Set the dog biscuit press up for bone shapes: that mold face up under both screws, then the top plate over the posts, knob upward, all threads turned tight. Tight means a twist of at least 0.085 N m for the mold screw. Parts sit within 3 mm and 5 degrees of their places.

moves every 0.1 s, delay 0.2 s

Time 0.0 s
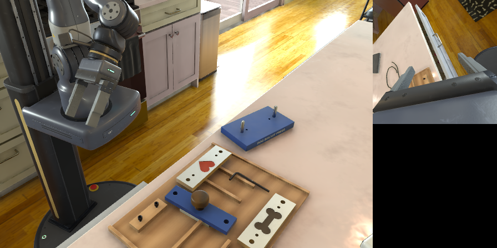C536 R441602391465573441438530573110e413515479

hold
B502503500
B506511500
B511522500
B517533500
B522541500
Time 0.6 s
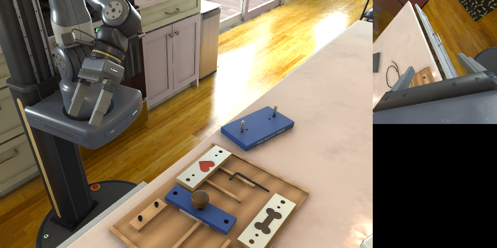C536 R445602394465573441438530573110e418515482

B526548501
B528553501
B528555500
B529556500
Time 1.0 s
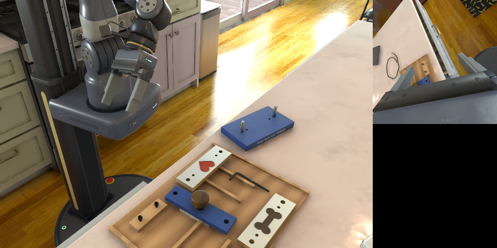C536 R465602407465573441438530573110e437515495

B528554501
B526550501
B523543500
B518534500
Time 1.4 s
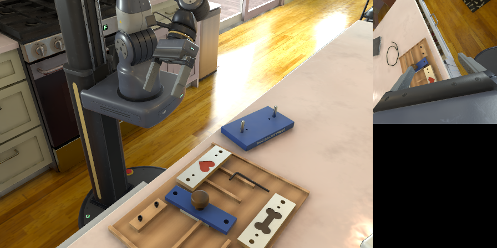C536 R488602423465573441438530573110e459515510

B514526500
B508516500
hold
R498500499
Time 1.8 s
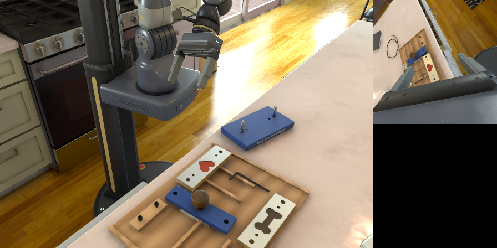C536 R499602431465573441438530573110e470515518

hold
hold
hold
hold
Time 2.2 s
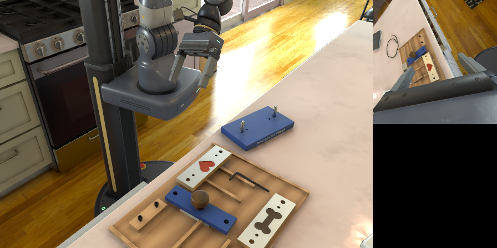C536 R498602430465573441438530573110e470515518

hold
R502502496500500500475
R506504490501499501500
R511507481501499502500
R516510473502499503500
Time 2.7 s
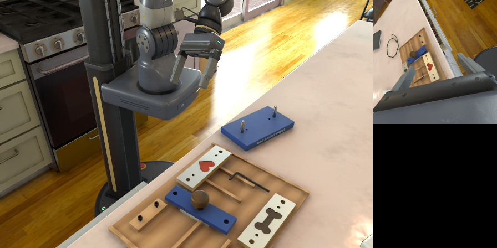C536 R499603429465573441437529572098e472515516

R522513464503498504500
R525515458503497505500
R526516457502497505500
R527516456502497505500
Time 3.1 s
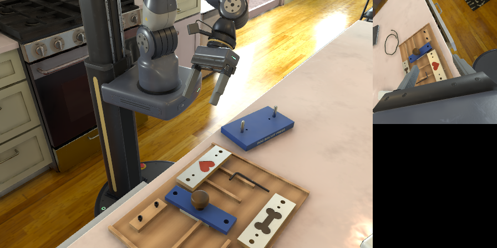C536 R508609414462573443434522572085e486517500

R527516456502498505500
R527517455503497505500
R527516455503497505500
R526515456502497504500
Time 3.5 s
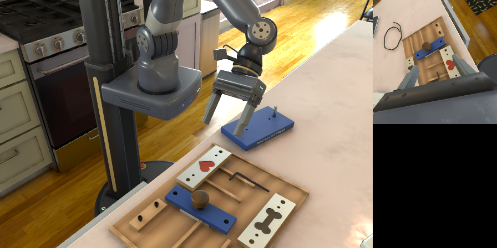C536 R520616394459572445430513570085e501525480

R527516456502497504500
R527517457502497505500
R525520459502497505500
R522523462502497504500
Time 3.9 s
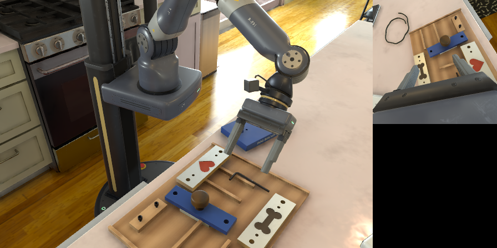C536 R532624374455571446427505568085e513540464

R516527472502498503500
R510529483501499502500
R504522493500499501500
R501513498
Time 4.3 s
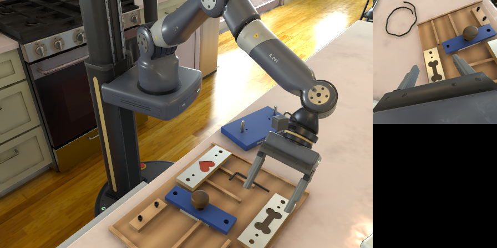C536 R540636361453571448425499566085e521557453

R500505500
hold
R499500501
hold
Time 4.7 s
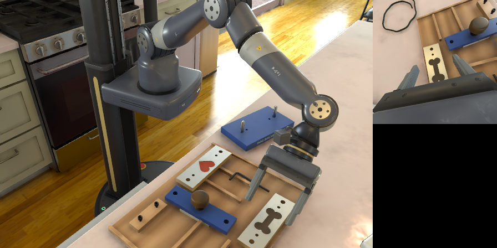C536 R540640361453571447425499566085e522560452

R499499501500500500479
R500501501
R501504500
R501509499499499500500
